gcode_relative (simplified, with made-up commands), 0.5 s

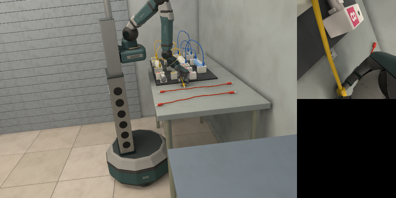R 347 -268 818, -15 -37 -92, 98 -20 -9, 5, tips 15 33 125, 16 62 126, 7 43 74. Base. Camera -179 -1699 1371, 17 91 -39, 97 -22 -10

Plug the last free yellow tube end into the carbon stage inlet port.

G91 G1 X0.0 Y0.0 Z0.0 A0.0 B0.0 C0.0 S0.0
M100 (thumb) 1.0 8.6 -3.3
M100 (index) 1.2 -8.3 -3.3
M100 (middle) 0.0 0.0 -2.6
